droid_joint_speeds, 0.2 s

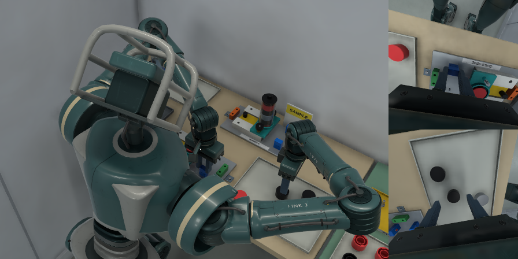R joints 107 48 -112 114 -83 77 -43, 414 -200 80, -1 0 -100, -96 -26 1, 63. L joints 105 17 -111 126 -88 68 115, 291 29 52, 2 0 -100, -16 99 0, 25. Torso joints 373. Base. Camera -390 -606 1192, 49 49 -72, 71 -70 1

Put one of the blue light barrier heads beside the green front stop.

[0.00, 0.00, 0.00, 0.00, 0.00, 0.00, 0.00, 0.43, 0.00, 0.00, 0.00, 0.00, 0.00, 0.00, 0.00, 0.64, 0.000, 0.000, 0.000, 0.00]
